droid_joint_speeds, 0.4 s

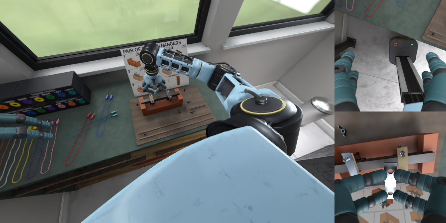R joints 54 45 -53 97 66 -101 -23, 495 -239 150, 0 0 -100, 44 90 0, 8, tips 19 -11 109, 19 12 109, -19 12 109, -19 -12 109. L joints 134 58 -105 121 -59 98 -28, 361 199 379, 0 0 -100, 0 -100 0, 112, tips 19 66 131, 19 -66 131, -19 -66 131, -19 66 131. Torso joints 746. Base. Head -36 58. Camera 109 -40 631, 42 -31 -85, -59 -81 0

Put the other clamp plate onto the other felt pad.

[0.02, -0.07, -0.02, -0.02, -0.01, 0.00, -0.07, 1.00, 0.000, 0.000, 0.000, 0.000, 0.000, 0.000, 0.000, 0.000, 0.000, 0.000, 0.000, 0.000, 0.00, 0.00, 0.00, 0.00, 0.00, 0.00, 0.00, 0.00, 0.000, 0.000, 0.000, 0.000, 0.000, 0.000, 0.000, 0.000, 0.000, 0.000, 0.000, 0.000, 0.000, 0.000, 0.000, 0.000, 0.00, 0.00]
